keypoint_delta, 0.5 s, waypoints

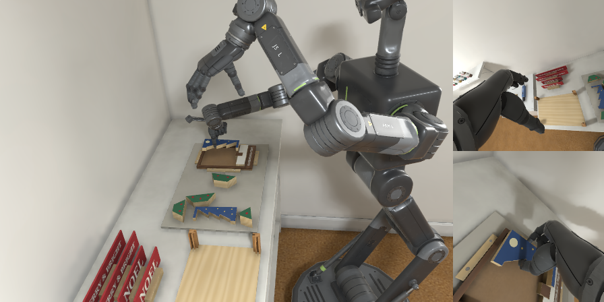R -137 968 1504, -1 100 -1, 10 1 100, 25, tips 15 19 124, 15 73 125, 6 45 63, -10 43 56, -22 42 51. L -60 421 855, 0 100 0, 98 0 20, 96, tips 15 12 123, 21 -106 124, 4 -106 125, -13 -107 122, -28 -104 102. Base. Camera 1040, -5 56 83, 100 9 0

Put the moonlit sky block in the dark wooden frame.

R496507510500501518500500488t501520496i502481496m500500500r500500500l500500500 L500500499501499501501500501 B500500500
